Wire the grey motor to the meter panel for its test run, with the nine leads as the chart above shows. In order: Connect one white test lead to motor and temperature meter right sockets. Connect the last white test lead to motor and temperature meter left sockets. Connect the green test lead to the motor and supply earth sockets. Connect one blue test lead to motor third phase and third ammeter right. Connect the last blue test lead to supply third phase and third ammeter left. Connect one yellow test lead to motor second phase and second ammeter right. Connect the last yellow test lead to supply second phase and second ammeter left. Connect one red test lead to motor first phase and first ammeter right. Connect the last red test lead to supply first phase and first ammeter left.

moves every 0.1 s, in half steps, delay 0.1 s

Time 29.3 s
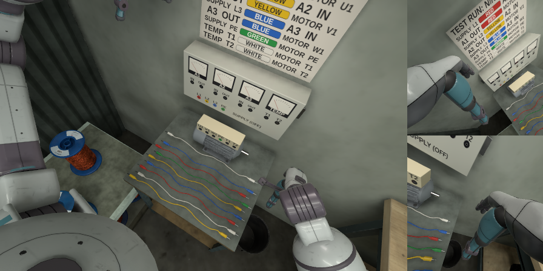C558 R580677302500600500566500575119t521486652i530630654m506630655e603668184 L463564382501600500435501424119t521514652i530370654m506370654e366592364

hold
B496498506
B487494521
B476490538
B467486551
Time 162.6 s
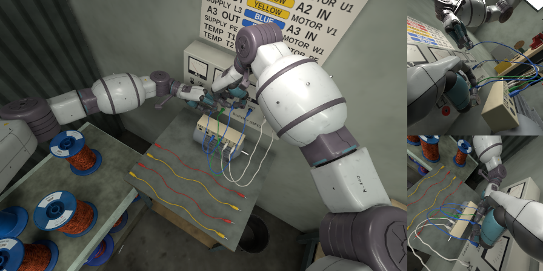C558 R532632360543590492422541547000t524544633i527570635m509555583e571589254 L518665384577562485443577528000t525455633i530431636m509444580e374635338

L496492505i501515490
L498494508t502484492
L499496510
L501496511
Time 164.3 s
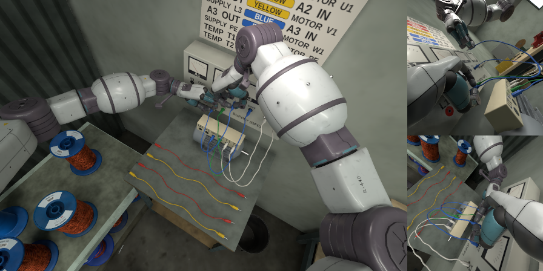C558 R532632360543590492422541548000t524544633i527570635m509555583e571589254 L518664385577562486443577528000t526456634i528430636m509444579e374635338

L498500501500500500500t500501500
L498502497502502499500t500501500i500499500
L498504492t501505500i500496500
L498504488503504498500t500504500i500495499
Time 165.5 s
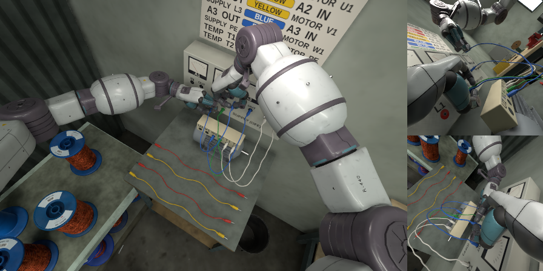C558 R532632360543590492422541547000t524544633i527570635m509555583e571589254 L517665382577562486445577532003t524459634i527424636m509446592e373636338

Lt500495500i500505500
L501500502i500505500
Lt500496500i501505500
Lt500500499i501502499
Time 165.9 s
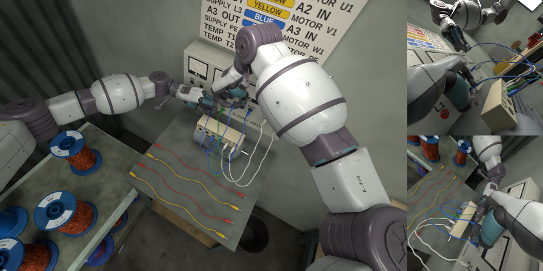C558 R532632360543590492422541547000t524544633i527570635m509555583e571589254 L517665382577562486445577532000t525455634i527429636m509446593e373636338

Lt500494496i501507496m500500497
Lt501486492i502513492m500501496
L501500502t502484491i503515491m500501496
L503500505t502485492i503514492m500500496
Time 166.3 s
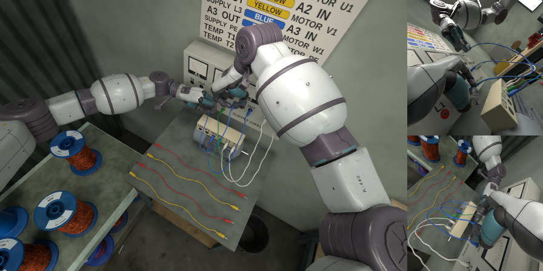C558 R532632360543590492422541547000t524544633i527570635m509555583e571589254 L517665382577562486445577532000t525454632i527432634m509446590e373636338

L507500508m500500496
L510500510m500500496
L511500515m500500496
L512502516
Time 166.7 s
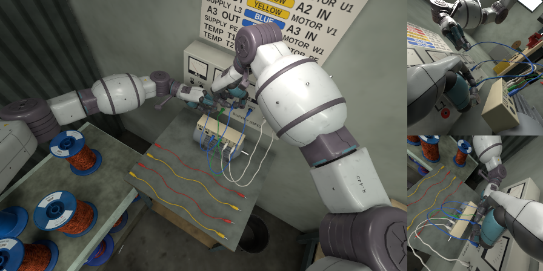C558 R532632360543590492422541548000t524544633i527570635m509555583e571589254 L518665383578562486445577533000t526453632i528432634m509446585e374636338

L513502518m500500496
L514504517
L514502520
L515502522m500498498
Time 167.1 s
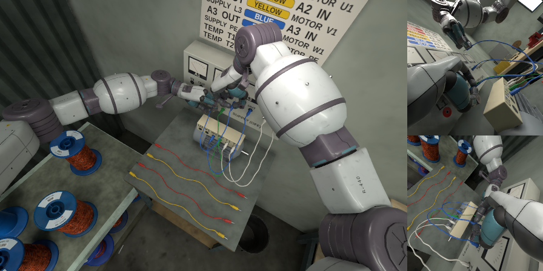C558 R531632359543590492422541548000t524544633i527570635m509555583e571589254 L519665384578561486445577533000t527454632i528432634m509446580e376636338

hold
hold
hold
L510504517
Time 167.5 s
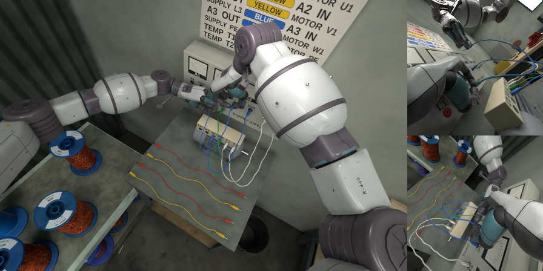C558 R531631359543590492422541548000t524544633i527570635m509555583e571589254 L519665384578561487445577533000t527454632i528433633m509444579e377636338

L508502514
L505502509
L502502503
L500500500
